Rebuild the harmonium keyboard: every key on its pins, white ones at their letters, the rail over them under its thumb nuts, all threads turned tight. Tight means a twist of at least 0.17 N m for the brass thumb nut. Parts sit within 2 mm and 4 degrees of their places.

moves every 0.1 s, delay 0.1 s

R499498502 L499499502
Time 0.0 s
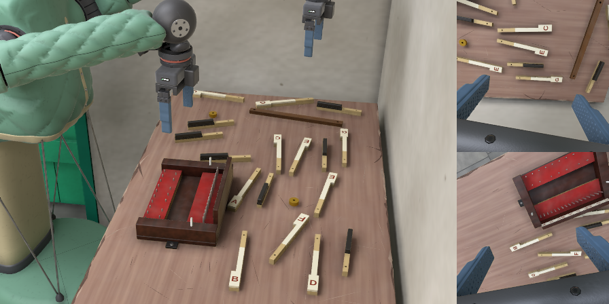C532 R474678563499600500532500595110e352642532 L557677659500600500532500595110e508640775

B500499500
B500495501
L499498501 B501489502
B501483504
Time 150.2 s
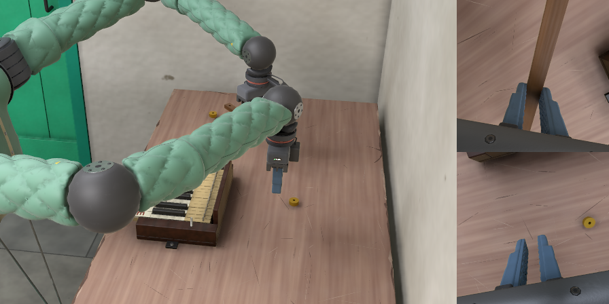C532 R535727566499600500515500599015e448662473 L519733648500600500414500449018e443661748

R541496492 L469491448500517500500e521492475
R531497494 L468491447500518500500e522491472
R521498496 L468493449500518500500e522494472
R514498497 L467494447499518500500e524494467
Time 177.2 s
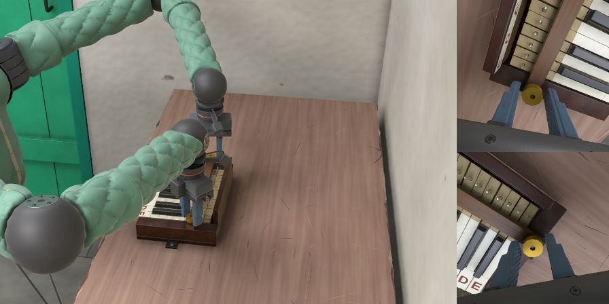C532 R480743559500600500577500436033e429662446 L490743624500600500402500478034e450666742

R499499500500443500500 L499499500500441500500
R499498500500442499500e503508501 L499499500500441500500e503497495
R499499499500442499500 L499499499500441500500
R499499499499442500500e503509500 L499497499501441500500
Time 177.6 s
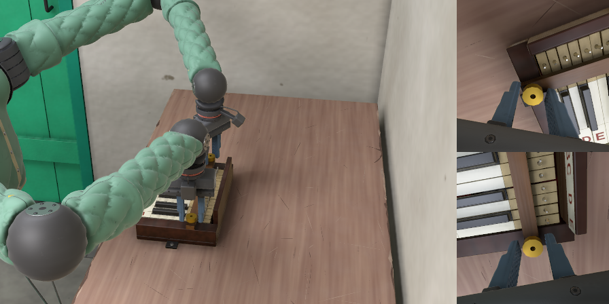C532 R480743559501600500598499521033e429665445 L490743624500600499459499409034e450665742

R499500499499442500500 L499498499501440500500
R499499500500443500500e503507501 L499498499500441500500e503496495
R499499499500443500500 L499499500500442500500
R499498499500443500500 L499498500500442500500e503496495
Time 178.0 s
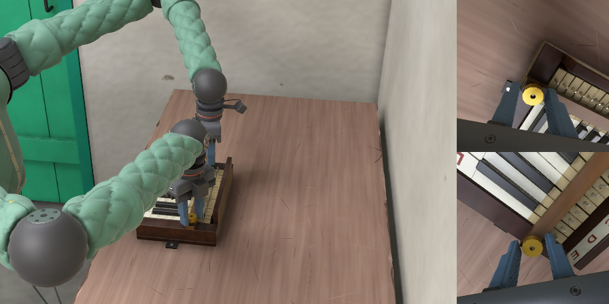C532 R480743559500600500560500580033e429667445 L490743624500600500531500405034e450663742

R498499500500442500500 L499499499500441500500
R499499500500443499500e503507501 L499498499500442500500e503496494
R499499499500443499500 L498499499501445500500
R499498499499444499500 L498498499501465500500
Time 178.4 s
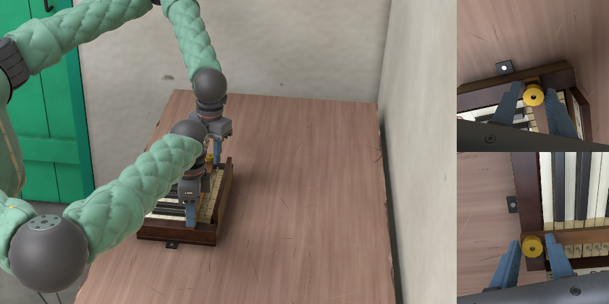C532 R480743559501600500482500598033e429669444 L490743625500600499591500459034e449661741

R499498499499447500500e503507501 L499499499500486500500
R499499500500466500500
R499499500500486500500
hold
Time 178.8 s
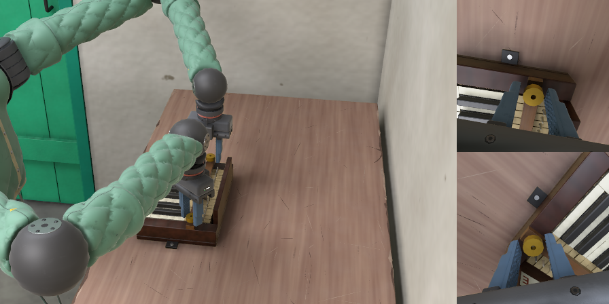C532 R480743559500600500429500571033e429671444 L490743624500600500598500479034e449661741

R499498499500500500483 L498498499500500500482
hold
hold
hold
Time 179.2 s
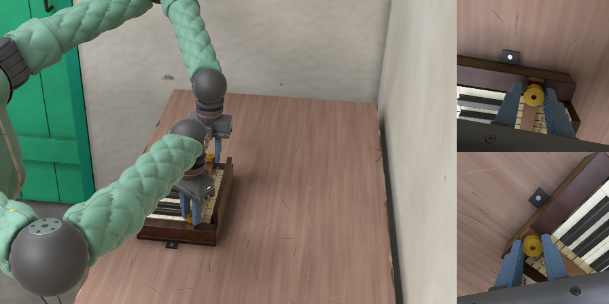C532 R480743559500600500429500570024e429670444 L490743624500600500598500479024e449661741

R499499499500504500500 L498498500501504500500
R499499499500523500500 L498498500501523500500
R499499499500545500500e502498503 L498498500500545500500e504505497
R499499499500557500500 L498498500500557500500
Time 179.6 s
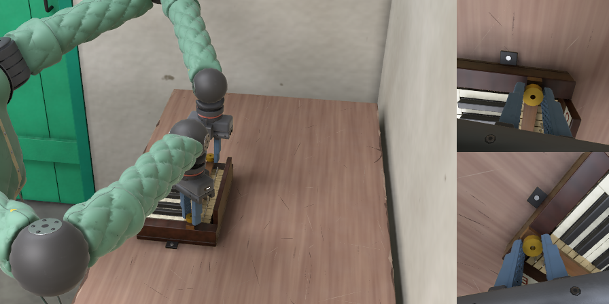C532 R480743559500600500445500583024e429670445 L490743624500600500591500460024e450661741

R499499499500558500500e502497503 L498498500500559500500
R499499499501558500500 L498498500500559500500e504507497
R499499500501559500500 L498498500500560500500
R499499500501559500500 L498498499500559500500e504505497
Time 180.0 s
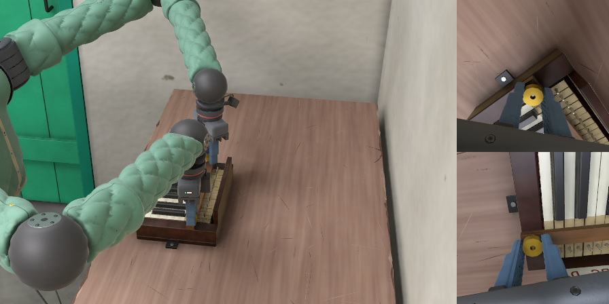C532 R480743559500600500524500597024e429667445 L490743624500600500533500405024e450663742

R499499500501559500500e502498503 L498498499500560500500
R499499500501558500500 L498498499500559500500
R499498500501560500500e502497503 L498498499500560500500
R499498500501559500500 L498498499500560500500
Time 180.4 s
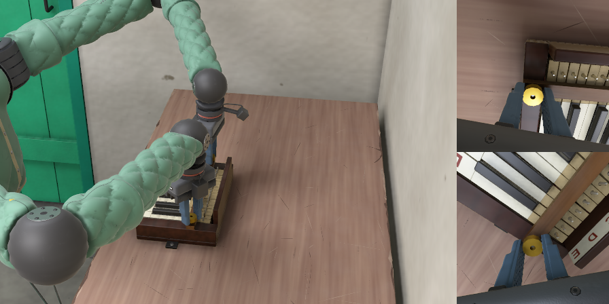C532 R480743559500600499588500547024e429665446 L490743624500600500452500412024e450665742

R499498500501558499500e502497503 L498498499500560500500e503505497
R499498500501559499500 L498498499500560500500
R499498500501560499500e502497503 L498498499500560500500e503505497
R499498500501560499500 L498498499500560500500
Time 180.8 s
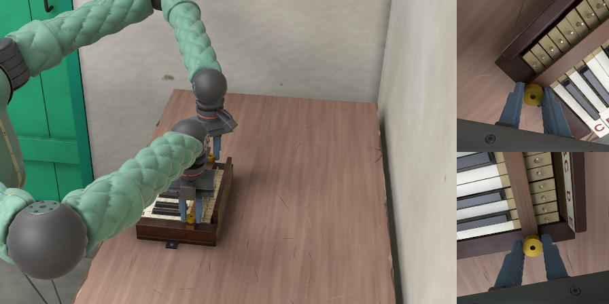C532 R480743559500600500594500467024e429663446 L490743624500600500403500477024e450667742

R499498500501558499500e502495503 L498498499500559500500e503505498
R499498500501558499500 L498498499500560500500
R499498500501558500500e502495504 L498498499500560500500e504505497
R499498500501560500500 L498498499500560500500
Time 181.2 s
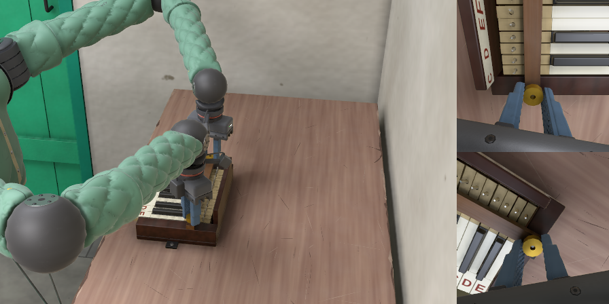C532 R480743559500600500540500408024e429659447 L490744624500600500417500556024e450668743

R500498500501560500500 L498498499500560500500e503504498
R500498500501559500500 L498498499500559500500
R500498500501558500500e502493505 L498498499500559500500
R499498500501559500500 L498498499500560500500e503505498
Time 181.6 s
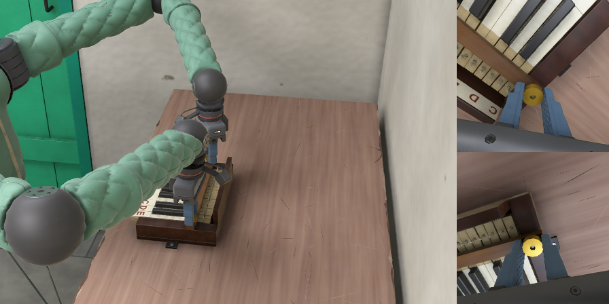C532 R480743559500600500457500410024e429656448 L490744624500600500486500599024e450670743

R499498500501558500500 L498498499500560500500
R499498499501559500500 L498498499500560500500e503504498
R499498499501555499500 L498498499500555500500
R499498499500536499500 L498498500500537500500
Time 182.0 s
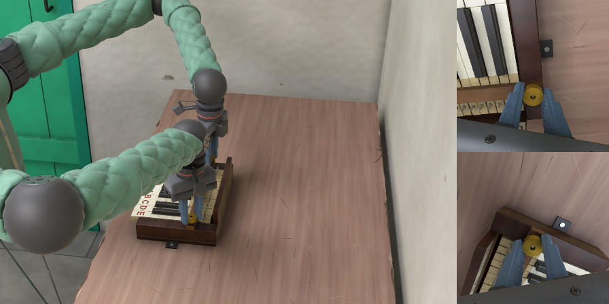C532 R480743559500600500405500470024e428652449 L490744624500600500563500577024e450671743

R499498499500515499500 L498498500500516500500
hold
hold
L499498499
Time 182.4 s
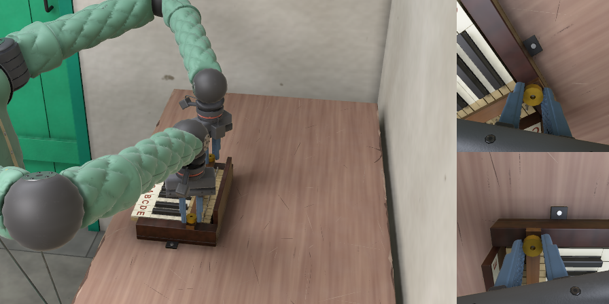C532 R480743559500600500400500492024e428652449 L490744624500600500579500561024e450672743

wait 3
R499498499500500500510 L499498500500500500510
R499498499500500499509
hold
hold
R499499500500498500500 L499499499500498500500
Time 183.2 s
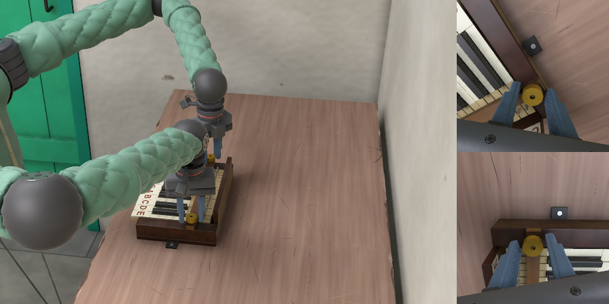C532 R480743559501600500400501492033e428652449 L490743625500600499579500561034e450672743

R499499500500481500500 L498499499501481500500
R499499500500459500500 L498498499501460500500e504498495
R499499499500446500500 L498498499500446500500
R499499499500442500500e504512500 L499498499500442500500
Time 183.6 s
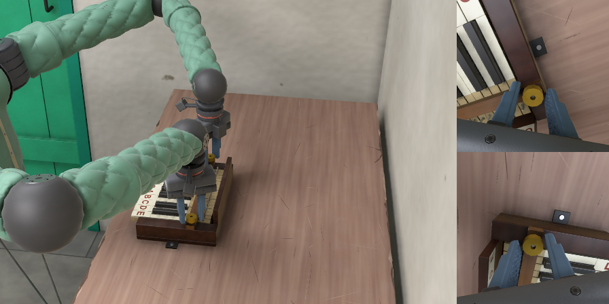C532 R480743559501600500410501456033e428655448 L490743624500600500552500585034e450671743

R499499499500441500500 L499498500500441500500
R499498499499441499500 L499498500500441500500e503498496
R498499499499441499500 L499498500500441500500
R499498500500440500500e503511500 L499498499500441499500e504497495
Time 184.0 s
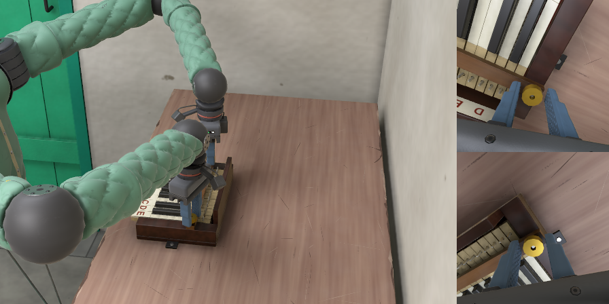C532 R480743559501600500472500404033e429658447 L490744625499600500472500596034e450670743

R499499499500441500500 L499498499500441499500
R499499499500441500500e503510500 L499498499500440500500e503497495
R498499499500442500500 L498499499500441500500
R499499500500442500500e503509500 L498499499500442500500
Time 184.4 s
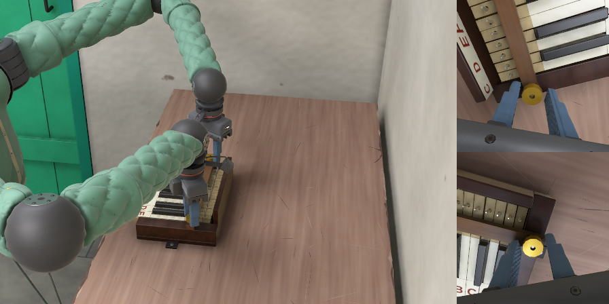C532 R480743559500600500552500414033e429661446 L490743625500600500410500544034e450668743

R499499499500440499500 L499498499500441500500e503499497
R499498499500441499500 L499498500500442500500
R499498499500440500500 L499498499500441500500e503496496
R499499500500441500500 L499499499500441500500
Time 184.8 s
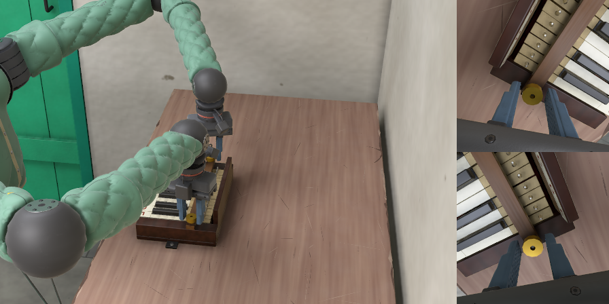C532 R480743559500600500598500482033e429664445 L490743625500600500407500463034e450667742

R499499500500442499500e503509501 L499498499500442500500
R499499499499441499500 L499499500500440500500
R499498499499441499500e503507502 L499498500500441500500e503496495
R498499500500440500500 L499498499501441500500
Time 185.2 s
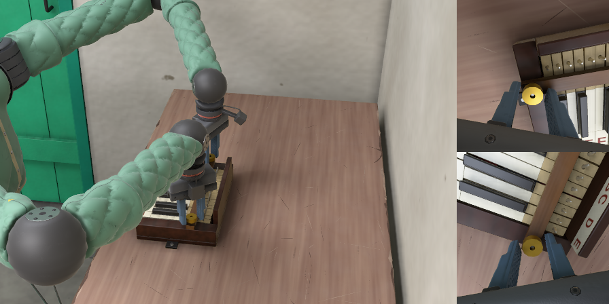C532 R480743559501600500580500560033e429666445 L490743625500600499465499406034e450665742

R499499500500442500500e503509501 L499498499501442500500
R499499499500442500500 L499499499500441500500
R499498499499440500500e503507502 L499499500500440500500e503497496
R499499499499442500500 L498499500500442500500
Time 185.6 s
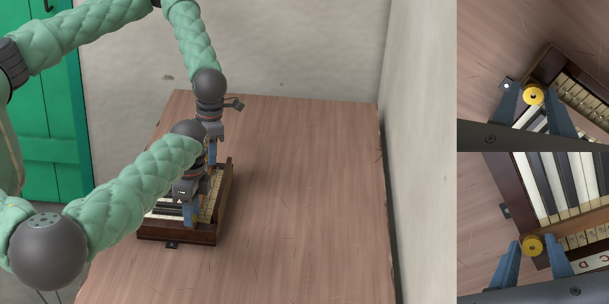C532 R480743559500600500509500600033e429669445 L490743624500600500546500411034e450664742

R499499500500441499500e503506502 L499498499500441500500e503494494
R499499500500442500500 L499498499500442500500
R499498499500459500500 L499497499501460500500
R499499499500481500500 L498498499501482500500
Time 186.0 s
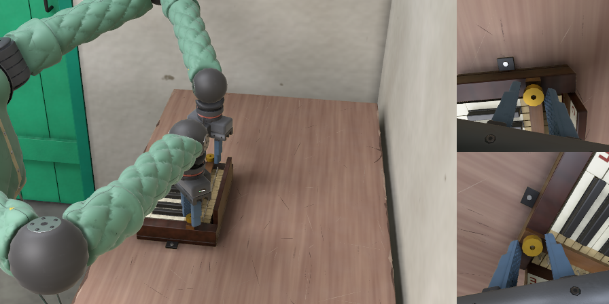C532 R480743559500600500434500575033e429671444 L490743625500600500596500471034e449661741

L499499499500496500500
R499499500500500500483 L499499499500500500482
hold
hold
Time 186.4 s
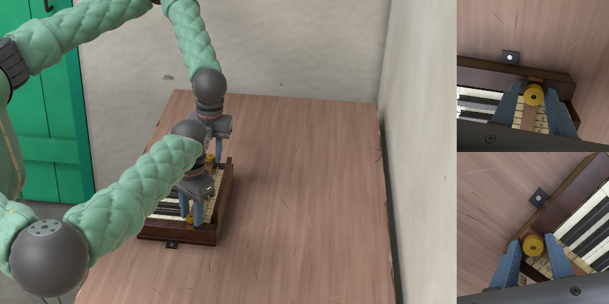C532 R480743559500600500428500570033e429671444 L490743624500600500598500479034e450661741

hold
R498498499500502499500 L498498499500502500500
R498498499500519499500 L498498499500519500500
R498498499500541500500e502498503 L498498499500541500500e504506498
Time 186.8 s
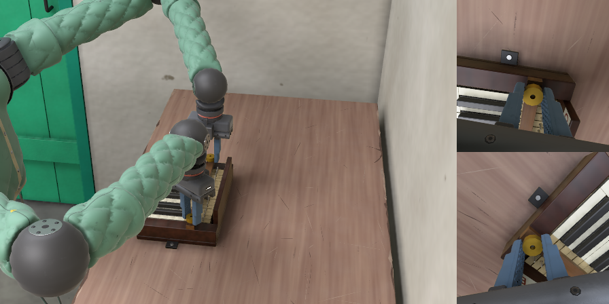C532 R480743559500600500430500572024e429671444 L490743624500600500597500476024e450662741

R498498499500555500490 L498498500500555500500
R498498499500558500500e502497503 L498498500500558500500e504506497
R498498499501559500500 L498498500500559500500
R498498500501560500500e502497503 L498498499500560500500e504506497
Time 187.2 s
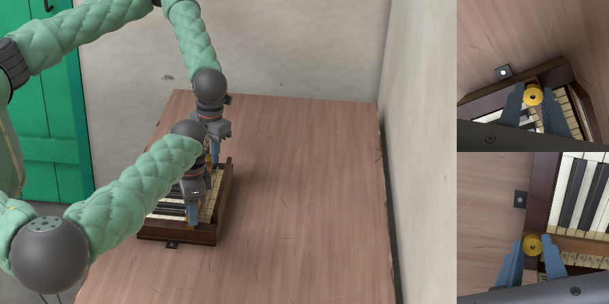C532 R480743559501600500499500600024e429669445 L490743624500600500554500416024e450664742

R498498500501559500500 L498498499500559500500
R498498500501559500500e502497503 L498498499500559500500e504506498
R498498500501559500500 L498498499500559500500
R498498500501559500500e502498503 L498498499500560500500e504505497
